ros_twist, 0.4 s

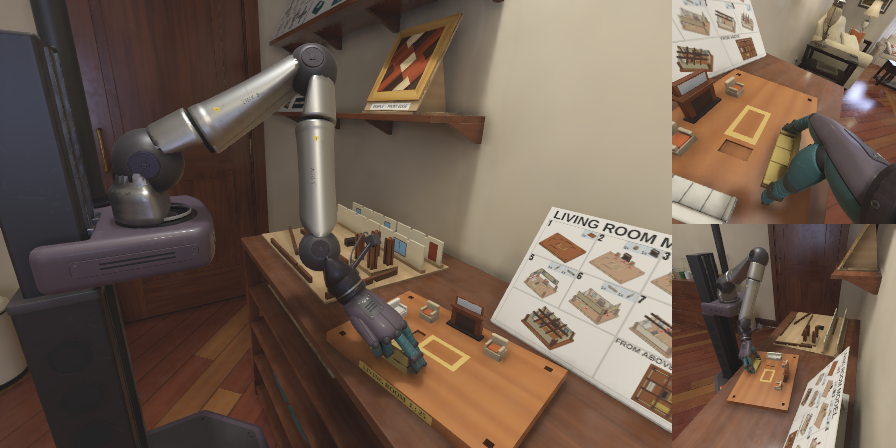R 421 -298 42, 38 4 -92, 16 -99 3, 93, tips 15 -8 124, 24 101 126, 6 99 126, -10 43 56, -22 42 51. Base. Camera 71 -690 460, 46 83 -32, 88 -48 2

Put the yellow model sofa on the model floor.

twist: {linear: {x: 0.005, y: 0.011, z: 0.113}, angular: {x: 0.00, y: 0.00, z: 0.02}}
gripper: {position: 0.077}
thumb: {thumb_x: 0.000, thumb_y: 0.032, thumb_z: 0.007}
index: {index_x: 0.000, index_y: -0.014, index_z: 0.005}
middle: {middle_x: 0.000, middle_y: -0.019, middle_z: 0.000}
ring: {ring_x: 0.001, ring_y: -0.005, ring_z: 0.015}
little: {little_x: -0.001, little_y: -0.003, little_z: 0.010}
cmd_vel: {linear: {x: 0.000, y: 0.000}, angular: {z: 0.000}}
